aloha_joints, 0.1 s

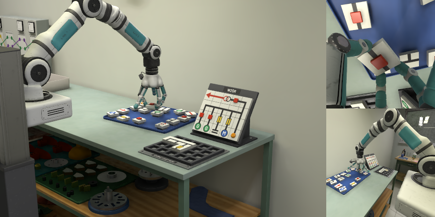R joints 4 42 88 0 49 62, 665 -37 965, 1 0 -100, 41 -91 0, 49, tips 0 -34 146, 119 -38 123, 19 26 146, -18 26 146, -115 -37 127. Torso joints 744. Base. Camera -881 -1652 1574, 68 68 -27, 71 -71 -1
[0.063, 0.735, 1.533, 0.003, 0.860, 1.087, 0.31, 0.000, -0.034, 0.146, 0.119, -0.038, 0.123, 0.019, 0.026, 0.146, -0.018, 0.026, 0.146, -0.115, -0.037, 0.127, 0.744, 0.000, 0.000, 0.000]

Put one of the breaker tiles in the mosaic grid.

[0.131, 0.679, 1.628, 0.000, 0.812, 0.864, 0.22, 0.000, -0.026, 0.144, 0.119, -0.038, 0.123, 0.016, 0.020, 0.144, -0.015, 0.021, 0.145, -0.118, -0.039, 0.123, 0.744, 0.000, 0.000, 0.000]
